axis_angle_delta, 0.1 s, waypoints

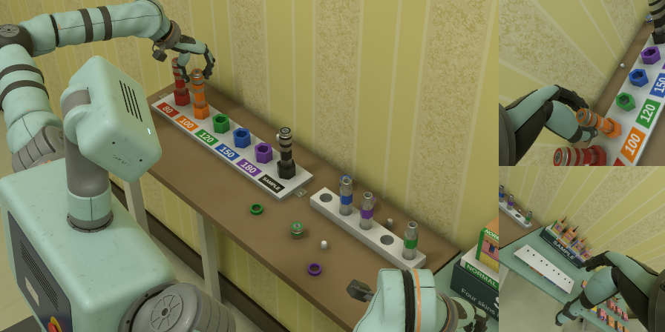R 317 -470 329, 0 0 -100, 100 0 0, 81, tips 13 -10 103, 18 89 104, 3 90 105. L 509 481 126, -1 0 -100, -98 18 1, 32, tips 12 -16 104, 21 -61 105, 5 -60 105. Base. Camera -212 -875 1237, 39 63 -67, 82 -57 -5

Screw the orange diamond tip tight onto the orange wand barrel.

right position: 0.0 0.0 0.0
left position: 0.0 -0.1 0.1; rotation: 0.00 -0.02 1.00 23.5; gripper: 3.2; thumb: 0.0 0.0 0.0; index: 0.0 0.0 0.0; middle: 0.0 0.0 0.0
base: 0.0 -0.1 0.0
